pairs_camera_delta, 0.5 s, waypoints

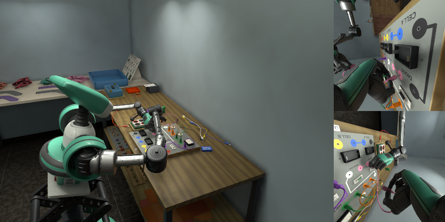R -20 51 1506, 60 39 70, -62 -32 71, 1, tips 20 34 106, 20 56 108, 7 45 63, -10 44 55, -22 42 51. L -70 137 1671, 76 60 25, 2 -41 91, 0, tips 18 -35 106, 19 -55 108, 6 -45 63, -10 -44 56, -22 -42 51. Base. Camera 1667, 0 -91 -41

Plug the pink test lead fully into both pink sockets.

R: position x=+0 y=+0 z=+0 grip=-1 thumb thumb_x=+1 thumb_y=+8 thumb_z=-3 index index_x=+1 index_y=-8 index_z=-5 middle middle_x=+0 middle_y=+0 middle_z=+0 ring ring_x=+0 ring_y=+0 ring_z=+0 little little_x=+1 little_y=-1 little_z=+1 | L: position x=-9 y=+0 z=+0 grip=-1 thumb thumb_x=+0 thumb_y=-10 thumb_z=-5 index index_x=+2 index_y=+11 index_z=-7 middle middle_x=+0 middle_y=+0 middle_z=+0 ring ring_x=+0 ring_y=+0 ring_z=+0 little little_x=+0 little_y=+0 little_z=+0 | base forward=+0 left=+0 turn_left=+0.0
